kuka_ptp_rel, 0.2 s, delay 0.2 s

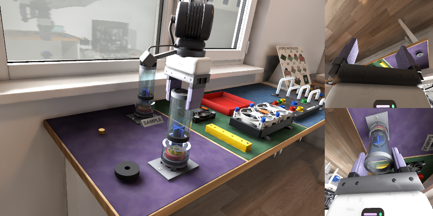R joints -25 -10 -2 102 -9 -77 45, 223 -164 187, 0 1 -100, -71 -70 0, 58. L joints 20 -5 -4 72 -3 -93 6, 522 165 284, 0 0 -100, 0 -100 0, 94. Torso joints 716. Base. Camera 752 -178 360, -93 -6 -36, -10 99 10

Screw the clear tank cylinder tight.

R: GRIP(71.3)
